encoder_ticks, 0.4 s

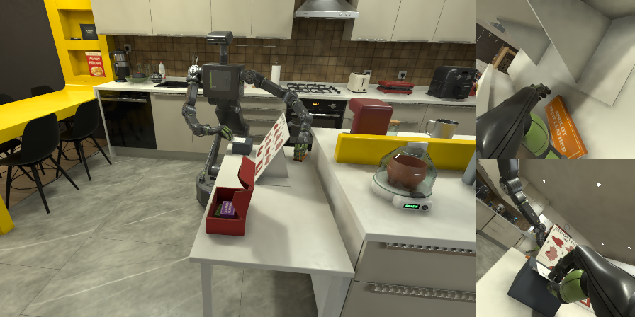R joints 37 -2 -45 56 115 -56 -94, 447 198 822, -5 77 -63, -4 63 78, 2, tips 15 37 124, 21 53 125, 4 55 126, -12 53 122, -27 50 109. L joints 4 68 -8 61 -86 44 129, 426 640 762, 3 15 -99, -98 22 1, 96, tips 15 29 113, 21 -122 113, 4 -123 115, -13 -123 111, -29 -118 92. Torso joints 393. Base. Camera 1888 654 1394, -87 -24 -43, -28 96 2
2470,2020,1531,2681,3354,1412,977,2,15,37,124,21,53,125,4,55,126,-12,53,122,-27,50,109,2098,2823,1956,2747,1067,2550,3516,96,15,29,113,21,-122,113,4,-123,115,-13,-123,111,-29,-118,92,393,0,0,2048

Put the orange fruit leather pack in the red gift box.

2471,2019,1530,2678,3353,1412,977,0,13,41,123,21,50,124,4,52,125,-12,52,122,-27,51,109,2107,2802,1949,2728,1064,2539,3493,96,15,29,113,21,-122,113,4,-122,115,-13,-123,111,-28,-119,90,392,0,0,2048
